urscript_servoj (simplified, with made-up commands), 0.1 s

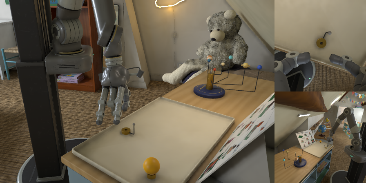R joints 47 21 -15 130 13 19 32, 283 -404 799, 11 -20 -97, -41 -90 14, 42, tips 0 -34 158, 30 124 157, 0 31 160, -30 124 157. Torso joints 657. Base. Camera 238 -1188 1207, 12 92 -38, 99 -13 0
servoj([0.8207, 0.3647, -0.2657, 2.2761, 0.2220, 0.3388, 0.5514])
rq_move(184)
set_thumb([0.000, -0.034, 0.158])
set_index([0.030, 0.124, 0.157])
set_middle([0.000, 0.031, 0.160])
set_ring([-0.030, 0.124, 0.157])
set_torso([0.657])
set_base([0.000, 0.000, 0.0000])

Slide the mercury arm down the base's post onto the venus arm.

servoj([0.8418, 0.5113, -0.2540, 2.1103, 0.1278, 0.5300, 0.5538])
set_index([0.030, 0.124, 0.158])
set_ring([-0.030, 0.124, 0.158])
set_base([0.000, 0.000, 0.0003])
